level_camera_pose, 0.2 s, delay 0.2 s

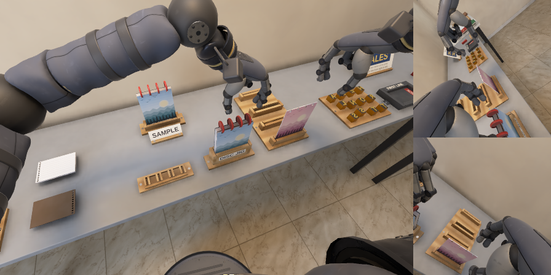R 286 284 371, 0 100 1, -36 -1 93, 40, tips 15 19 125, 24 75 126, 6 74 125, -10 40 66, -21 39 60. L 85 320 336, 1 100 1, -93 2 -36, 59, tips 15 -10 124, 24 -84 125, 7 -84 125, -10 -40 63, -22 -40 58. Base. Camera 555, 0 80 60, 100 0 0
R572571343500600501464499593040t500500500i500500500m500500500r500500500l500500500 L521580334501600501407502464059t500500500i500500500m500500500r500500500l500500500 B500500500

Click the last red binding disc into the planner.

R571571343500600501464500593040 L502576320501600501407502464060t500501500r500500503l501500502
